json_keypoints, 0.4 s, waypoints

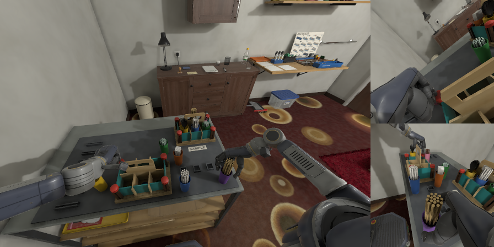R 374 -244 98, -38 32 -87, 65 76 0, 62, tips 15 9 124, 24 85 125, 6 86 125, -10 40 66, -21 40 59. L 490 230 127, 26 1 -96, -96 1 -26, 0, tips 21 -44 80, 17 -49 125, 6 -44 75, -10 -40 66, -22 -38 60. Base. Camera 111 -16 649, 74 -12 -67, -16 -99 0
{"right": {"points": [419.6, -283.0, 201.9, 347.7, -275.5, 97.8, 400.3, -213.2, 97.9], "thumb": [14.8, 8.6, 124.3], "index": [23.9, 85.0, 125.2], "middle": [6.4, 85.5, 124.9], "ring": [-9.7, 40.4, 65.9], "little": [-21.1, 39.5, 59.1]}, "left": {"points": [458.9, 229.1, 242.7, 480.8, 230.1, 124.3, 500.1, 230.0, 129.6], "thumb": [21.5, -44.3, 80.1], "index": [16.9, -49.3, 125.0], "middle": [6.2, -43.6, 74.5], "ring": [-9.6, -40.4, 66.2], "little": [-22.2, -38.4, 59.6]}, "base": [0.0, 0.0, 0.000]}

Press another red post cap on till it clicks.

{"right": {"points": [421.2, -282.3, 201.8, 348.9, -275.0, 97.9, 401.8, -212.5, 97.8], "thumb": [14.9, 8.5, 124.3], "index": [23.9, 85.2, 125.1], "middle": [6.4, 85.7, 124.9], "ring": [-9.7, 40.4, 66.0], "little": [-20.9, 39.5, 59.1]}, "left": {"points": [460.9, 229.9, 232.5, 479.9, 230.7, 113.6, 499.3, 230.7, 118.4], "thumb": [21.8, -44.9, 80.2], "index": [17.0, -47.5, 124.4], "middle": [6.3, -43.8, 74.5], "ring": [-9.8, -39.7, 66.8], "little": [-22.0, -38.4, 60.0]}, "base": [0.0, -0.1, -0.001]}
